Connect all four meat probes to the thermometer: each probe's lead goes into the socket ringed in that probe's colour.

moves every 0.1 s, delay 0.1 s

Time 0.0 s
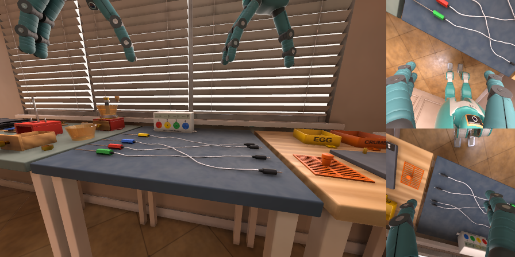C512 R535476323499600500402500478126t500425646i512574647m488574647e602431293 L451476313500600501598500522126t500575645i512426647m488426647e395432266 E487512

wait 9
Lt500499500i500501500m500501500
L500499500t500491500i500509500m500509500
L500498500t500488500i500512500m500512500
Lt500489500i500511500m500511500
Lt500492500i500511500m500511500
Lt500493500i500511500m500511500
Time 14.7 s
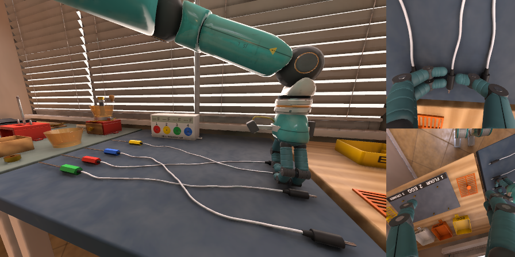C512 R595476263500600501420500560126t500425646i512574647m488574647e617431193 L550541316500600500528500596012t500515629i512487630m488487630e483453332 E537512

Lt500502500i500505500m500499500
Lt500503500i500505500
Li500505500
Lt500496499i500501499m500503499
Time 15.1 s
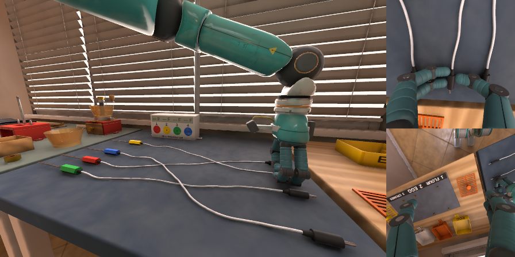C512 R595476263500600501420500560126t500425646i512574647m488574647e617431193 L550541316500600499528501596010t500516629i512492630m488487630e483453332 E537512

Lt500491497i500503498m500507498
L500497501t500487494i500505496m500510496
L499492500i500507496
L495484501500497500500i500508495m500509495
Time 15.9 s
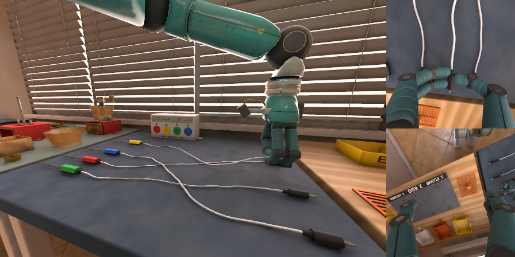C512 R595476263500600501420500560126t500425646i512574647m488574647e617431193 L543531319500600500517500599005t500513629i512492630m488489630e476448333 E537512

L458491521500481501500
L455496523500481501500
L455498524500481500500
L455499524500481500500e455495499
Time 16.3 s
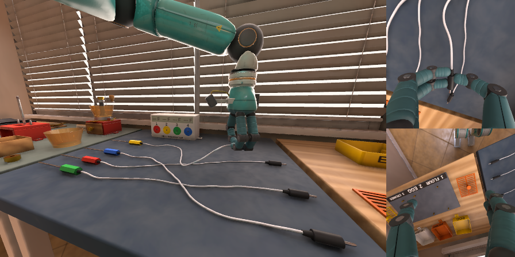C512 R595476263500600501420499560126t500425646i512574647m488574647e617431192 L525527328500600500489500599005t500513629i512492630m488489630e457444336 E537512

L455499524500481501500
L456498524500481501500
L455499524500481501500
L455499524500481500500
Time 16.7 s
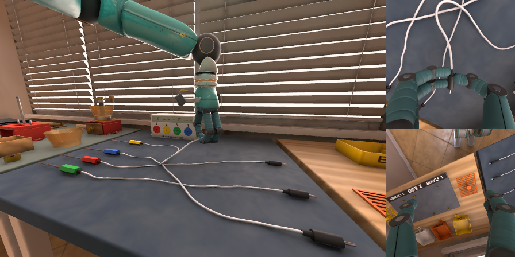C512 R595476263500600501420499560126t500425646i512574647m488574647e617431192 L505527339500600500461500592005t500513629i512492630m488489630e437443335 E537512

L455499524500481500500
L455499524501481501500
L456499525501482501500
L457500525500481500500
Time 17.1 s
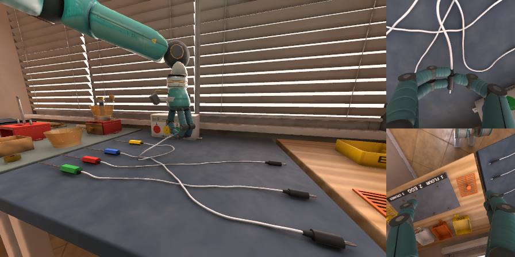C512 R595476263500600501420500560126t500425646i512574647m488574647e617431192 L488526348500600500439500580005t500513629i512492630m488489630e419445330 E537512

L460501525500481500500
L462502527500481501500
L466504528500481501500
L472508529501482500500e496500497
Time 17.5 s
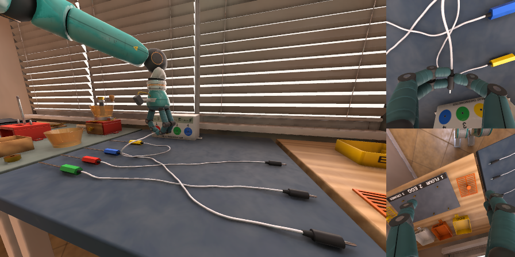C512 R595476263500600501420500560126t500425646i512574647m488574647e617431192 L468527361500600500417500556005t500513629i512492630m488489630e408447324 E537512

L480511529501484500500
L492511529501487500500
L501510526500492501500
L505506520500496501500
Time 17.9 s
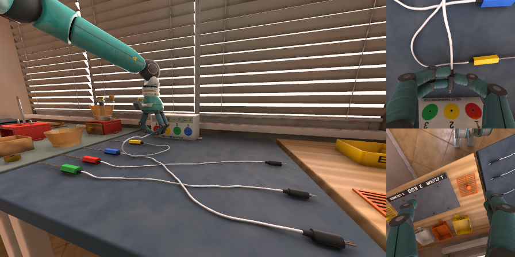C512 R595476263500600501420500560126t500425646i512574647m488574647e617431193 L462531373500600500407500537005t500513629i512492630m488489630e408447325 E537512

L505502514
L502501507
L501500503
hold
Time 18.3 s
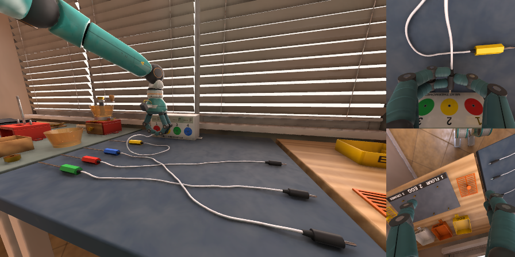C512 R595476263500600501420500560126t500425646i512574647m488574647e617431193 L463532378499600500406499535005t500513629i512492630m488489630e414448328 E537512

L500500501
hold
L500500500
Lt500488493i500509495m500510495
L502500502500498499500t500485491i500512493m500513493
L504500505500497499500
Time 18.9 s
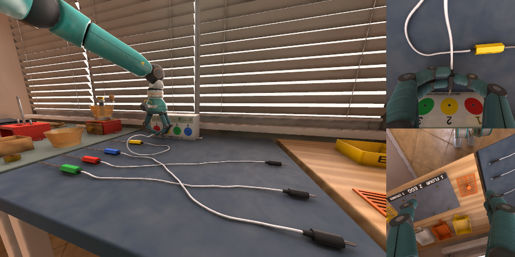C512 R595476263500600501420500560126t500425646i512574647m488574647e617431193 L463532379500600500406500534005t500513629i512492630m488489630e414448328 E537512

L505500509500496500500
L506500512500496500500t500485490i500513493m500514493
L505500511500497500500
L503500508
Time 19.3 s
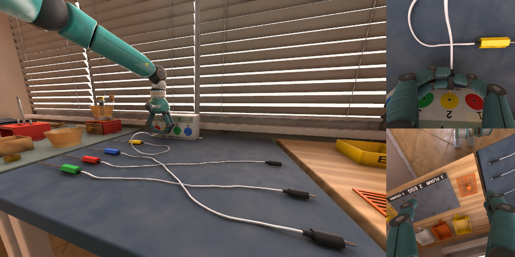C512 R595476263500600501420500560126t500425646i512574647m488574647e617431193 L465532382500600500404500529005t500512629i512492630m488489630e417448330 E537512

L501500504
L500500502
hold
hold
hold
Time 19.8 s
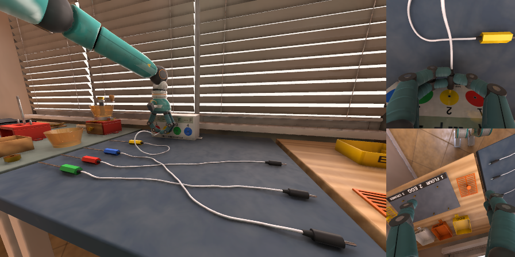C512 R595476263500600501420500560126t500425646i512574647m488574647e617431193 L466532384500600500404500528005t500512629i512493630m488489631e419449331 E537512

L501500503500501500500
L503501506t500484489i500514492m500515491
L503501506500501500500
L502500506t500483489
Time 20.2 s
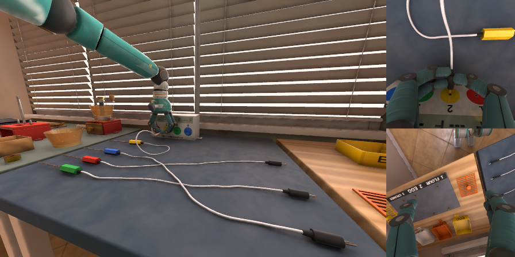C512 R595476263500600501420500560126t500425646i512574647m488574647e617431193 L467533386500600500404500529004t500512629i512493630m488489631e421449332 E537512

L501500505
L501500505
hold
hold
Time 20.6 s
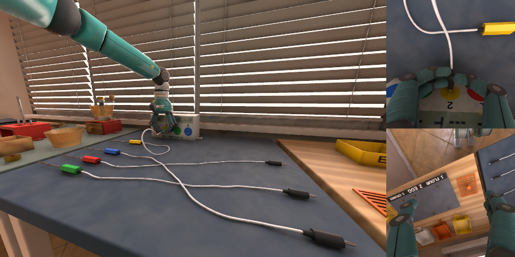C512 R595476263500600501420500560126t500425646i512574647m488574647e617431193 L467533388500600500405500530004t500512629i512493630m488489631e422450333 E537512

hold
L502500504
L503500507
L503499509
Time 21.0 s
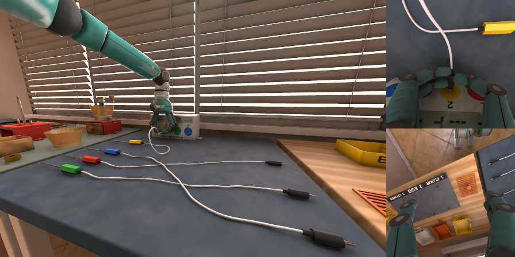C512 R595476263500600501420500560126t500425646i512574647m488574647e617431193 L467533388500600500405500530004t500512629i512493630m488490631e423450333 E537512

L503499509
L503499510
L504499511
L504499511
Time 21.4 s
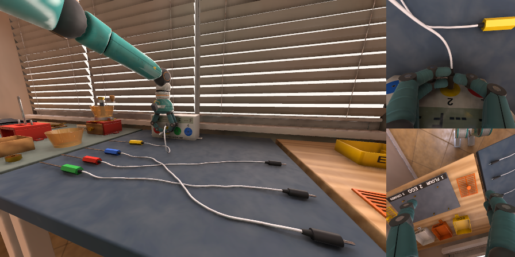C512 R595476263500600501420500560126t500425646i512574647m488574647e617431193 L468533390500600500405500530004t500512629i512493630m488489631e425451334 E537512

L503500509
L502500507
L501500503
L500500500
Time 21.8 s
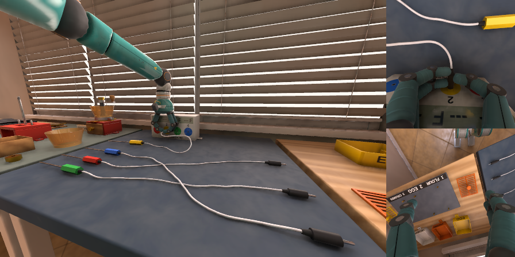C512 R595476263500600501420500560126t500425646i512574647m488574647e617431193 L468533391500600500405500530004t500512629i512493630m488489631e426451334 E537512

L500500498
L500500498
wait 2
L500500499t500485490i500512492m500513492
L500500500t500494495i500503496m500505496
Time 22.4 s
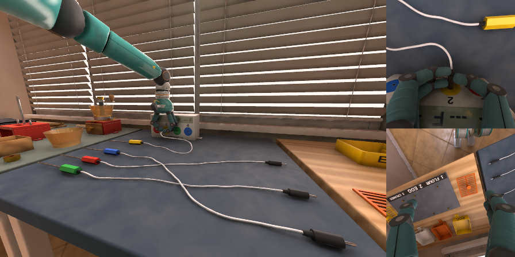C512 R595476263500600501420500560126t500425646i512574647m488574647e617431192 L468532390500600500404500530004t500512629i512493630m488489631e424450333 E537512

Lt500504499i500492499m500495499
Lt500508501i500489501m500492500
Lt500508501i500488501m500492500
L500499500i500493501
L499494497t500502500i500498500m500498500
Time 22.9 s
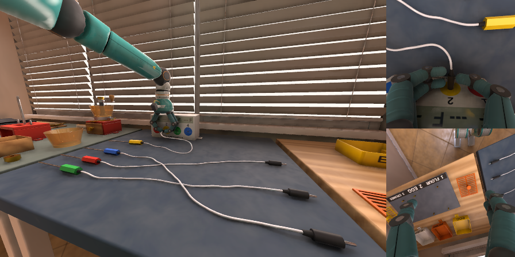C512 R595476263500600501420500560126t500425646i512574647m488574647e617431193 L468533390500600500405500530016t500518629i512485630m488484630e424450333 E537512

L499488494
L499481490500501500500t500499500
L500477485500502500500
L509481476500507500500
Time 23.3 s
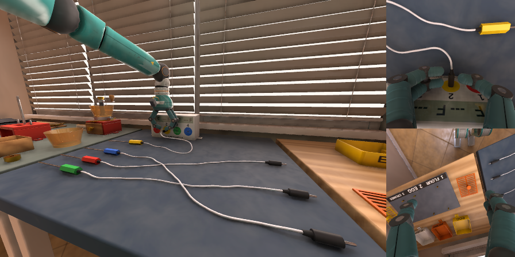C512 R595476263500600501420500560126t500425646i512574647m488574647e617431193 L467528387500600500405500530023t500521629i512481631m488481630e421448332 E537512

L518488467499513500500e493490494
L525494462499517500500
L528497460500518500500
L529499459500519500500
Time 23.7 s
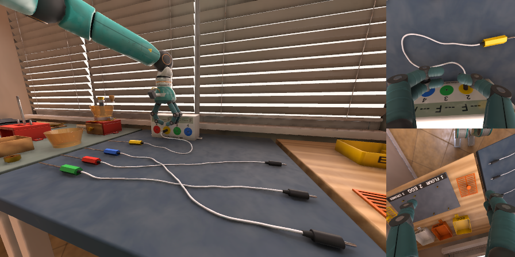C512 R595476263500600501420500560126t500425646i512574647m488574647e617431192 L474522374500600500411500546022t500520629i512481631m488481630e417445329 E537512

L528498459499519500500
L528499459499518500500
L529499459499518500500e513495504
L528499460499519500500e515493504
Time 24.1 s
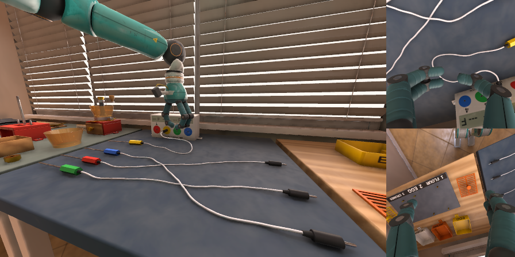C512 R595476263500600501420500560126t500425646i512574647m488574647e617431193 L485521359500600500425500566022t500520629i512481631m488481630e419444329 E537512

L528498460500519500500e519493505
L528499459500518500500e522495506
L529499460499518499500e525493505
L529501459499519499500
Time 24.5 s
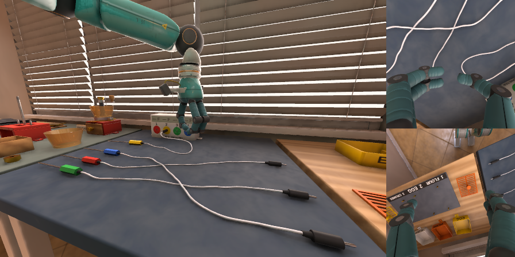C512 R595476263500600501420500560126t500425646i512574647m488574647e617431192 L499521339500600501449499586022t500520629i512481631m488481630e428441332 E537512

L529502459499519500500
L529504458500518500500
L529506458500518500500
L529508458499518500500
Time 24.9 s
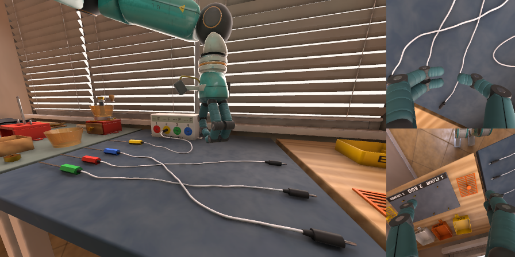C512 R595475263500600501420500560126t500425646i512574647m488574647e617431193 L510521323500600500472500596022t500520629i512481631m488481630e442438334 E537512

L528510457499518500500e546499499
L528512457500518499500e549499495
L528513458500518499500
L526515461499516500500
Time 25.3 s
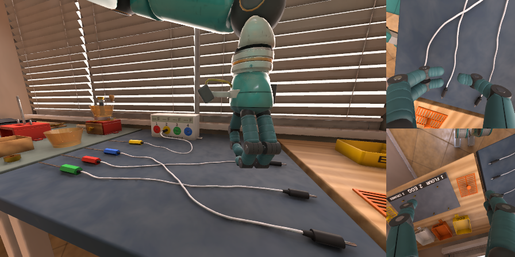C512 R595476263500600501420500560126t500425646i512574647m488574647e617431193 L524526302500600500502500600022t500520629i512481631m488481630e463438333 E537512

L524515464499514500500
L519513470500512499500
L515510476500510499500
L510507485500506500500
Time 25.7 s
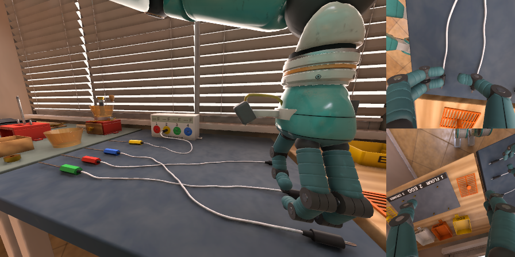C512 R595476263500600500420500560126t500425646i512574647m488574647e617431193 L534532286500600500524500597022t500520629i512481631m488481630e481442329 E537512

L506504491499504500500
L503502495
L502501498
hold
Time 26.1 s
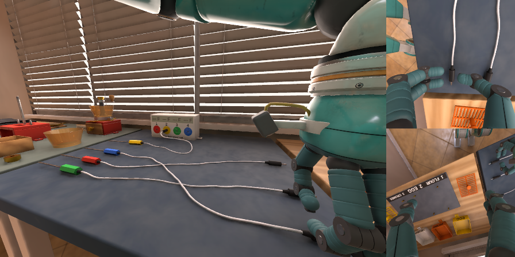C512 R595476263500600501420500560126t500425646i512574647m488574647e617431193 L537534282500600499531501595022t500520629i512481631m488481630e487444327 E537512

hold
hold
L501505500501499500500
L502511501e506502498
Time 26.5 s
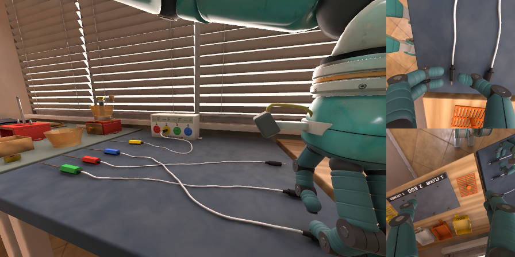C512 R595476263500600501420500560126t500425646i512574647m488574647e617431192 L538534281500600499530501595022t500520629i512481631m488481630e487445327 E537512

L502512501
L501511501500499499500
L500510500
L500508500t500496500i500504500m500504500
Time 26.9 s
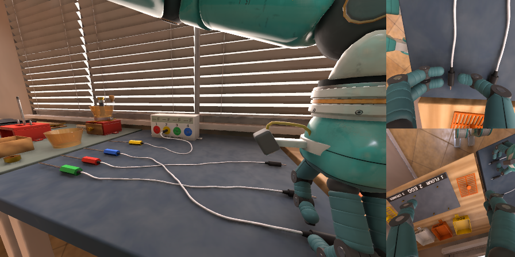C512 R595476263500600501420500560126t500425646i512574647m488574647e617431192 L538540282500600500529500596022t500520629i512481631m488481630e489447327 E537512

L500506500t500495500i500505500m500505500
L500504500i500505500m500505500
Lt500497500i500505500m500505500
Lt500498500i500505500m500505500
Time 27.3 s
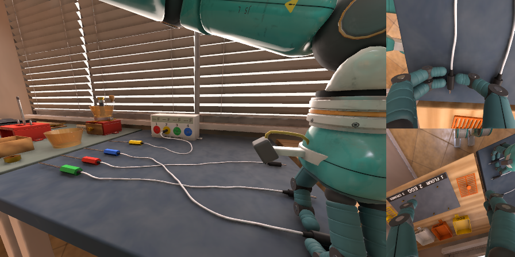C512 R595476263500600501420500560126t500425646i512574647m488574647e617431192 L539542282501600500529500596013t500516629i512486630m488485630e490448327 E537512

Lt500497500i500505500m500505500
Lt500502500i500505500m500499500
Li500505500m500499500
Lt500497499i500502499m500503499
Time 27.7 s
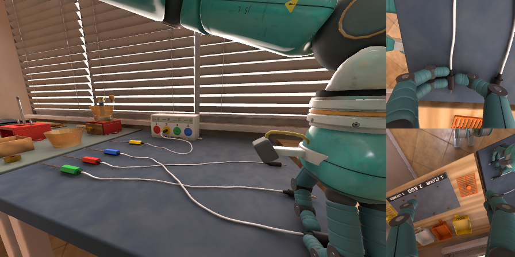C512 R595476263500600501420500560126t500425646i512574647m488574647e617431192 L539542282501600500529500596009t500515629i512491630m488488630e490448327 E537512

Lt500492497i500503498m500506498
Lt500489494i500504496m500509496
Lt500491495i500505497
L500498500t500490495i500508496m500509496
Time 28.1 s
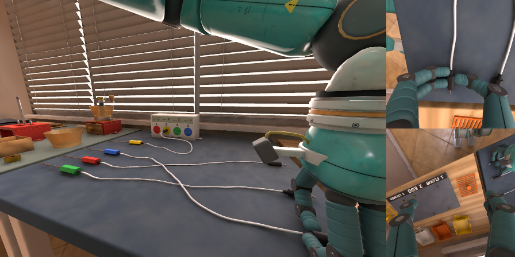C512 R595476263500600501420500560126t500425646i512574647m488574647e617431192 L539542282501600500529500596006t500513628i512491630m488489630e490448327 E537512

L500494500t500490495
L498488501500499500500m500510496
L493481502500496500500t500490494m500510495
L487477506500492501500i500509495
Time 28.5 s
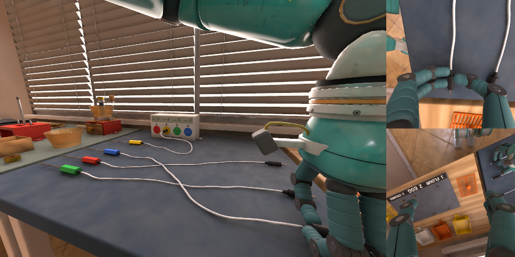C512 R595476263500600501420500560126t500425646i512574647m488574647e617431192 L538538282501600500528500596005t500513628i512491630m488489631e489447327 E537512

L482476513500488501500
L479480520500485500500
L477487528500483500500
L476493534500482501500e460492509
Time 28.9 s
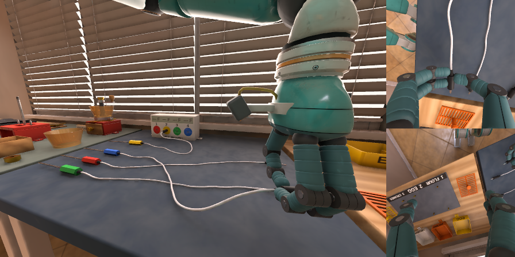C512 R595476263500600501420499560126t500425646i512574647m488574647e617431192 L531530287500600500512500599005t500513628i512492630m488489631e478441330 E537512

L476497536500481501500
L477498537501482500500
L478499537501482500500
L477499537500482500500
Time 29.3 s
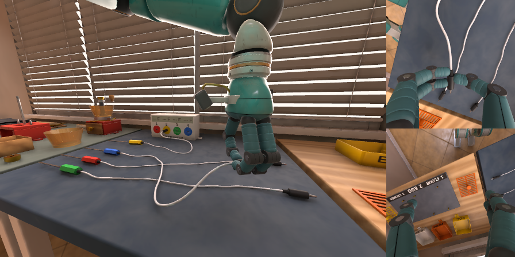C512 R595476263500600501420500560126t500425646i512574647m488574647e617431192 L520527305500600501482499598005t500513628i512492630m488489631e460438334 E537512

L477499537500482501500
L477499538500481501500
L478499537501482500500e468500497
L478499537501482500500
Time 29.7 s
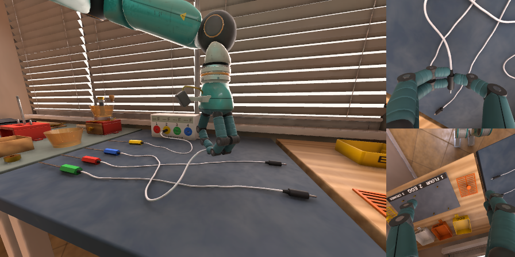C512 R595476263500600501420500560126t500425646i512574647m488574647e617431192 L509527321500600500455500589005t500513628i512492630m488489631e443440335 E537512

L478498537500482500500
L477499538500482501500
L479499538501482500500
L480500538501482500500
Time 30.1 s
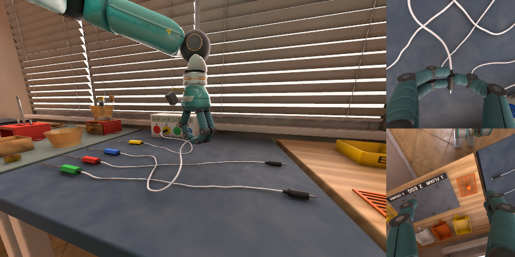C512 R595476263500600501420500560126t500425646i512574647m488574647e617431192 L500526337500600500433500574005t500513628i512492630m488489631e431442333 E537512

L480501538500482500500
L482503539500482500500e493502498
L484505540501482501500
L489507540501483501500
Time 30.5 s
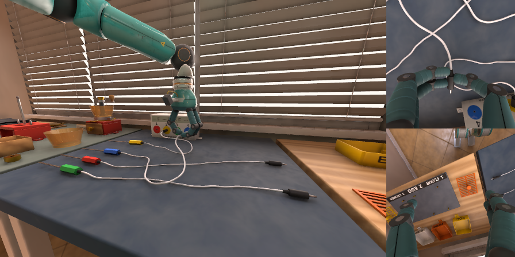C512 R595476263500600501420500560126t500425646i512574647m488574647e617431192 L491527354500600500415500553005t500513628i512492630m488489631e425443332 E537512

L493510539501483500500
L499511535501487500500
L503509530500492500500
L506506523500496500500
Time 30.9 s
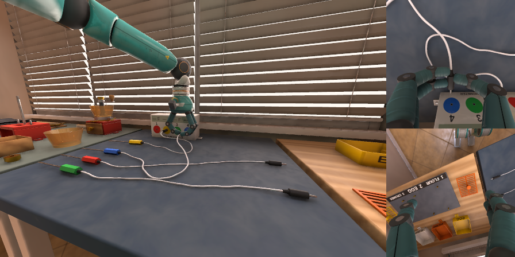C512 R595476263500600501420500560126t500425646i512574647m488574647e617431192 L489531370499600500406499533005t500513628i512492630m488489631e428446333 E537512

L505503515501498500500
L503501509
L502500505
L501499502
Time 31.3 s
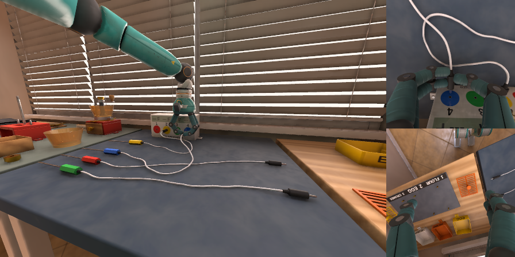C512 R595476263500600501420500560126t500425646i512574647m488574647e617431193 L491532376499600500405499530005t500513628i512492630m488489631e433448335 E537512

hold
hold
hold
L500501502500502500500t500487493i500510495m500512494
L501501505499503499500t500484490i500513492m500515491
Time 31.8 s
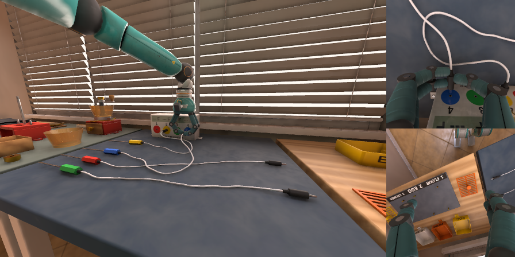C512 R595476263500600501420500560126t500425646i512574647m488574647e617431193 L491532376500600501405499531005t500513628i512492630m488489631e434448336 E537512

L501501506
L502501506i500514492
L502500505
L501500505
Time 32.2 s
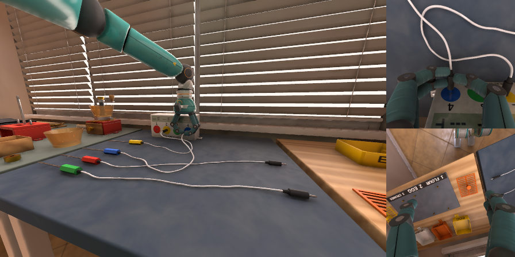C512 R595476263500600501420500560126t500425646i512574647m488574647e617431193 L492532379500600500406501533004t500512628i512492630m488489631e435449336 E537512

L501500504
hold
hold
L501499504
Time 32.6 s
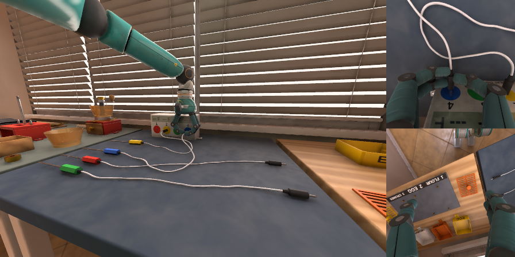C512 R595476263500600501420500560126t500425646i512574647m488574647e617431193 L492532380500600500406500533004t500512628i512492630m488489631e436450337 E537512

L502499507
L503499509
L503500509
L503499510
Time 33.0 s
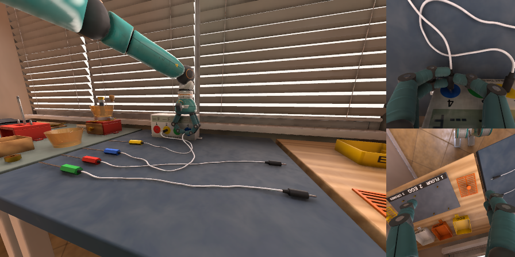C512 R595476263500600501420500560126t500425646i512574647m488574647e617431193 L492533381500600499406500533004t500512628i512492630m488489631e437450337 E537512

L504499511
L504499511
L503499510
L502499506
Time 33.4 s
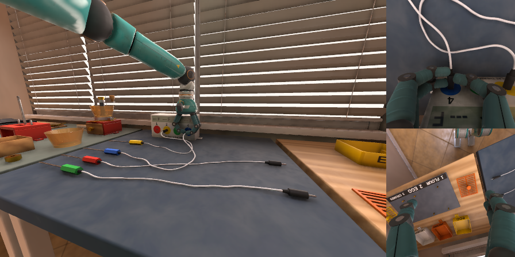C512 R595476263500600501420500560126t500425646i512574647m488574647e617431193 L493533383500600499406500533004t500512629i512492630m488489631e439451337 E537512

L501499503
L500499500
L499499497
hold
